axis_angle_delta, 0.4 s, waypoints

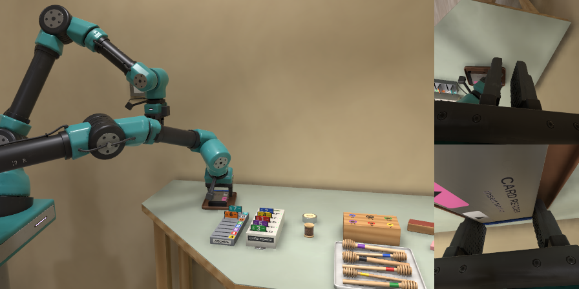R 735 327 827, 5 56 -83, -100 9 0, 61. L 501 371 1041, 0 0 -100, 21 98 0, 15. Camera 818 -1135 1298, -6 98 -20, 100 6 -2

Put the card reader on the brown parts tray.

right rotation: 0.07 -0.68 0.72 0.7; gripper: 7.6
left position: 0.0 -0.1 0.0; rotation: 0.71 -0.61 0.34 0.2
